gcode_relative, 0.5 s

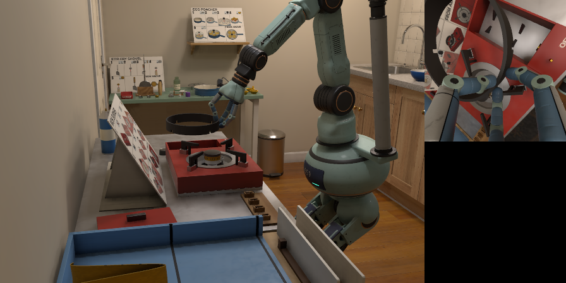R 446 8 177, 48 -11 -87, -85 17 -49, 22, tips 0 -6 138, 20 15 148, -20 16 148. Base. Camera 917 1371 535, -30 -91 -29, -95 31 0

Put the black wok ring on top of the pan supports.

G91 G1 X-31.3 Y86.7 Z-4.1 A0.0 B0.0 C13.3 S6.9
